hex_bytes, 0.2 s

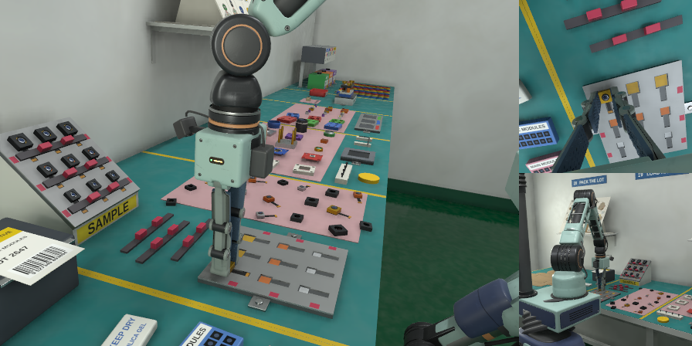R -24 302 482, -1 100 0, 32 1 95, 20. Base. Camera 330, 3 34 94, 100 -8 0

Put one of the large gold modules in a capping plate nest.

800800800800800800C5C800800800
